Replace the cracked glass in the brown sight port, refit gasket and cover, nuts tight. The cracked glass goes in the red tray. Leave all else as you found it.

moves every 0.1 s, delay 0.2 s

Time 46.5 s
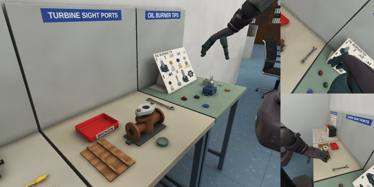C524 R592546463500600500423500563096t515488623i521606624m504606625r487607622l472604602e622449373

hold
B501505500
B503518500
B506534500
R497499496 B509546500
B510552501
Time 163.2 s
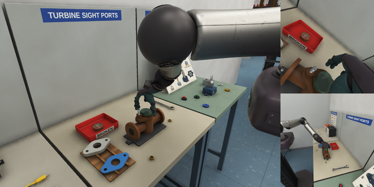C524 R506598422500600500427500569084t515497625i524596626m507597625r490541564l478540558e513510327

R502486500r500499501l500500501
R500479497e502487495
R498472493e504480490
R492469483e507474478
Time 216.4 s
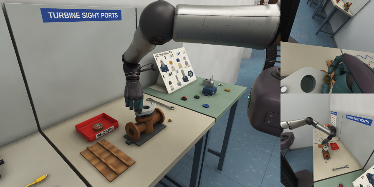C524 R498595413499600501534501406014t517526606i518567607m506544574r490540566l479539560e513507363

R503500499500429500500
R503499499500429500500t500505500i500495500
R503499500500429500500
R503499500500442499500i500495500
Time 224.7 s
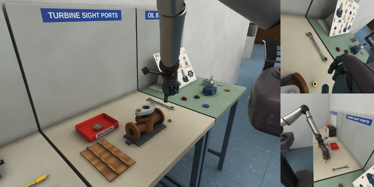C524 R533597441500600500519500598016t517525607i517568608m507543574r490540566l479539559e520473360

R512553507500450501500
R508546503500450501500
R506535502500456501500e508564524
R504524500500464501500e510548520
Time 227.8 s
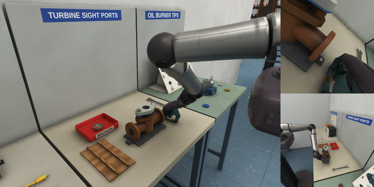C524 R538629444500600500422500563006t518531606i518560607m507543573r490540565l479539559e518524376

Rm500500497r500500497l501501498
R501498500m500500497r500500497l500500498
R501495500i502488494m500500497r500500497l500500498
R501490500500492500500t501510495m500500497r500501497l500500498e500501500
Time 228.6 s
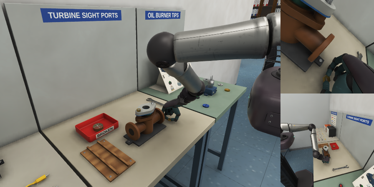C524 R538626444500600500417500555004t518532606i520559609m507544565r491541558l479540553e518524376

R500467498500433501500e515517522
R500466497499432500500m500501499r500501499l500501499e513509520
R498466497499431500500e510488523
R497466496499431500500e507466525
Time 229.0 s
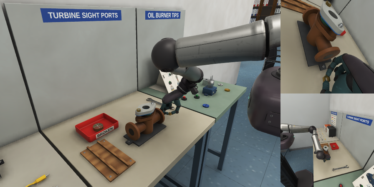C524 R537615444500600501402500479005t518532607i520560609m507544563r490542557l478541552e523530384

R495466496499431500500e503453519
R493466496500431500500e500449511
R491466495500431500500e497450503
R488467494500430500500
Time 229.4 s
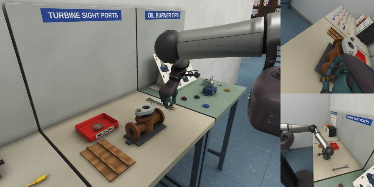C524 R536605443500600500441500419005t518532607i520560609m507545563r490542556l478541551e525521390

R486469492500430500500
R483472489500430499500
R480475487500431499500
R477479485500431499500
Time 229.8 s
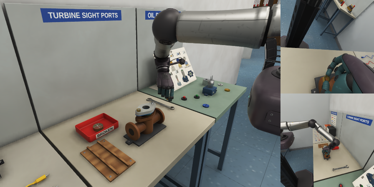C524 R533594441499600501520501402005t518532607i520560609m507545563r490542556l478541551e522509386

R475484484500431499500
R473490483500430500500
R472496483500430500500
R475502484500435499500
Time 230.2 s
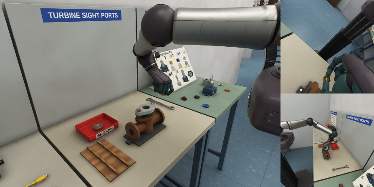C524 R525587436500600500586501449005t518532607i520560609m507545563r490542556l478541551e513507365

R479507486501445499500
R486512490501460500500
R493515495501478500500
R498515499
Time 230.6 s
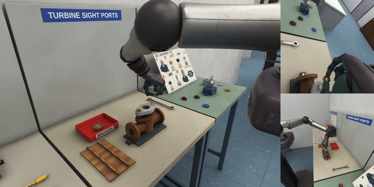C524 R515587430500600500595500531005t518532607i520560609m507545563r490542556l478541551e511506337

R500512500500498500500
R501508500
hold
hold
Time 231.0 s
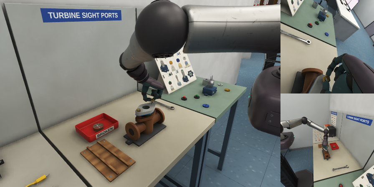C524 R514592429500600500590500543005t518532607i520560609m507545563r490542556l478541551e511508335

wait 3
R502499500
hold
hold
R502499500
R503500500
R503501500
R502503500
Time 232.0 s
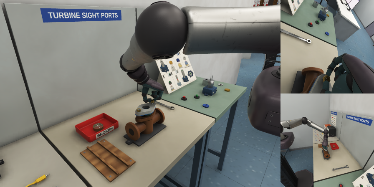C524 R514593429500600500590500543005t518532607i520560609m507545563r490542556l478541551e511508335

R502503500t502510495i501488493r500501500e500505499
R502502500500502500500e499505501
R501501500500514500500
R501501499500529501500
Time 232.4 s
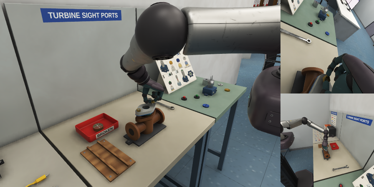C524 R514594429500600500590500543005t518532607i519560609m507545563r490542556l478541551e511509335

R500501499500547501500
R500501499500560501500
R500501500499568500500
R500501500499570500500
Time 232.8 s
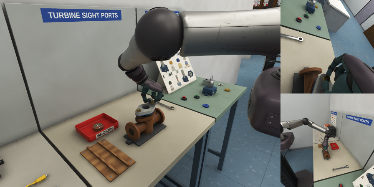C524 R514594429499600501599501516005t519532607i519560609m507545563r490543556l478541551e511510342

R500500500499571500500
R500500501499571500500
R500500501499572501500
R500500501499572501500
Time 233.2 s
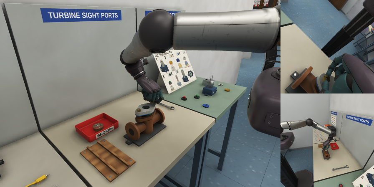C524 R513594429500600501579501438005t519532607i519559608m507545563r490543556l478541551e513510365

R500500502499572501500
R501500502499572501500e508480516
R501500502499572501500
R501500502500572500500
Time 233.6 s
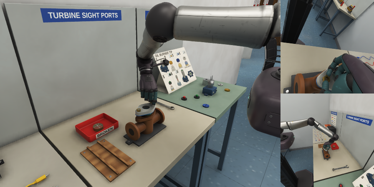C524 R513594430500600500493500400005t519532607i519559608m507545563r490543556l478541551e519503380

R502500501500571500500
R502500501500571500500e498471482
R502500501500571501500
R503500501500571501500e495474468
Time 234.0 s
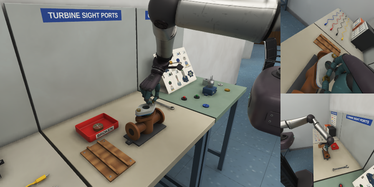C524 R513594430500600501426500432005t520532607i519559608m507545563r490543556l478541551e519495379

R503500500500571500500
R503500500500570500500e494476455
R503500500500570500500
R503500499500570500500e498479451
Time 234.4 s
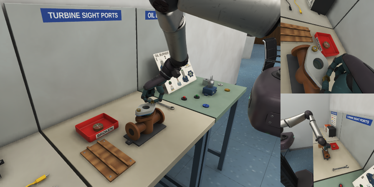C524 R514594431500600500401500512005t520532607i519559608m507545563r490543556l478541551e518486369

R503500499500571500500
R502500499500571500500
R502500498500571500500
R502500498500571500500
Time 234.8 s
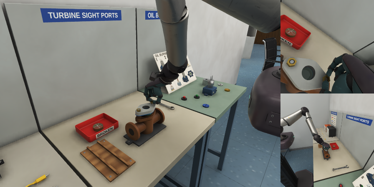C524 R514594431500600500453500588005t520532607i519559608m507545563r490543556l478541551e518475351

R501500498500571499500e502497506
R501500498500571499500
R500500498500571500500
R500500498500571500500
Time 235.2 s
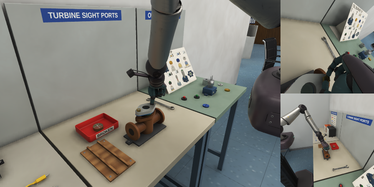C524 R515594430499600500526500597005t520532607i519559608m507545563r490543556l478541551e519472350

R500500499499571500500
R499500499499570500500
R499500499499570500500
R499500500499570500500t500508496i501491495
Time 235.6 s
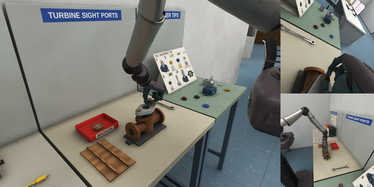C524 R514594429500600501595500533005t520532607i519559608m507545563r490543556l478541551e517482362

R499500500499571501500t500503499i500497499
R499500501499567501500t500499500i500501500
R500500501499547500500t500496500i500503500
R501500501499524500500t500495500i500505500
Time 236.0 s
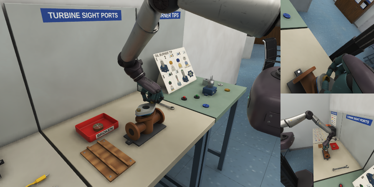C524 R514594429500600501587501450006t520532607i519559609m507545563r490543556l478541551e521489380

Rt499493501i499508499m500499505r500498503l500499504
Rt498496500i499506500m500498507r500497504l500499503
Rt498500499i499503499m500498507r500498507l501498505
Ri499500500m500500506l500500503
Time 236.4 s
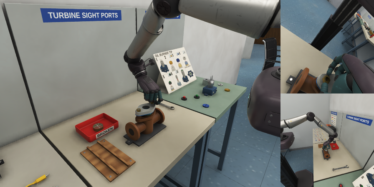C524 R514594429500600500567500426014t520526607i518565608m507545564r490542557l478541552e523490384

Rm500500504r500500504l500500503
R502499500500487500500m500500503l500500502
R502499500501463500500r500500502
R502499500501442500500l501500501
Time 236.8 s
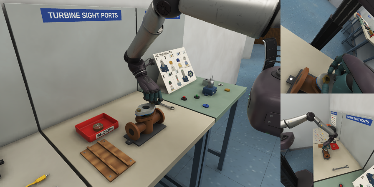C524 R513594429500600500568500426015t518526606i517568608m507543573r490540564l478540557e523490383

R502499500500431500500l501500501
R503499500500427500500e490477450
R503499501500426499500l500499501
R503499501501426499500
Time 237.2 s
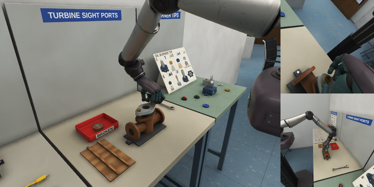C524 R514594429499600500596501473014t518526606i517568608m507543574r490540566l479540558e519487373

R503499502501426499500
R503498502501427500500
R502498502501427500500
R501499501501427500500
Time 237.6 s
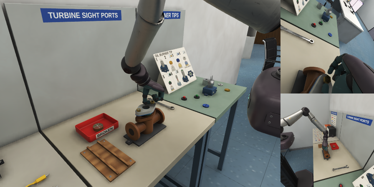C524 R514594430500600500575500566014t518526606i517568608m507543574r490540566l479539559e518475354

R501500500501426500500
R501500500500426500500e494511497
R501499500500427500500
R500499499500427500500
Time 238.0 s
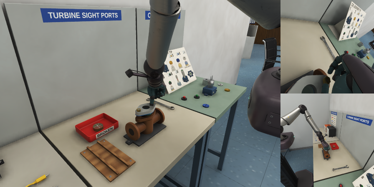C524 R514594431500600500508500600014t518526606i517568608m507543574r490540566l479539559e519473349

R500499499500427501500
R501500499500427501500e499526547
R501500500499427501500
R501500499499427500500e504529547
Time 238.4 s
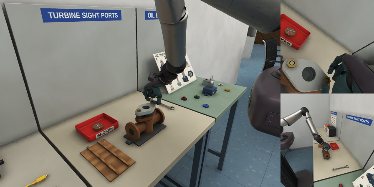C524 R513594431501600501420500561014t518526606i517568608m507543574r490540566l479539559e517482360

R501499499499426500500
R502499499499426500500e505532535
R502499499499427500500
R503499498499427500500
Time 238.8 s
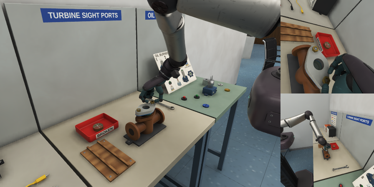C524 R513594430500600501403501477014t518526606i517568608m507543574r490540566l479539559e518491374

R502499498499427500500
R502500498499427500500e499531506
R502500498499428500500
R502500498500428499500
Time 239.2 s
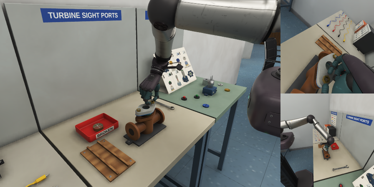C524 R513594430500600501447501415014t518526606i517568608m507543574r490540566l479539559e519499379

R502499498500428500500
R502499498500428500500
R502499498500428500500
R502500499501428499500e486500448
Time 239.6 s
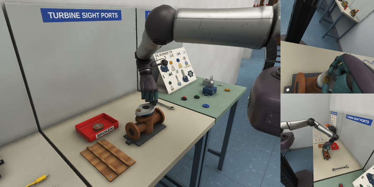C524 R513594430499600501532501405014t518526606i517568608m507543574r490540566l479539559e517508375

R503500500501427499500e488500438
R503499500500427500500t500505500i501495500
R503499500500427500500
R503498500501441499500i501495500
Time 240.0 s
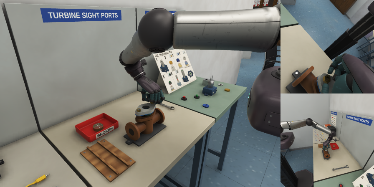C524 R514594429499600500597501475014t518526606i517567608m507543574r490540566l479539559e511510352

R503498500501464499500t500502500i500495500
R503499501i500495500
Rt500502500i500499499
Rt500500499i500497498
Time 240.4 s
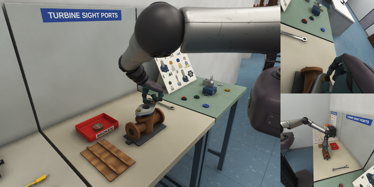C524 R514594429500600500593500536006t518531606i518562608m507543574r490540566l479539559e511508338

Rt501504498i501494497m500500498r500500498l500501498
R501500500501513501500t501508496i502490495m500500497r500500497l501500497
R500500500500536501500t501510496i502490495m500500497r500500497l501501497
R500500500500557501500t501510495i502488494m500500497r500500497l501501498
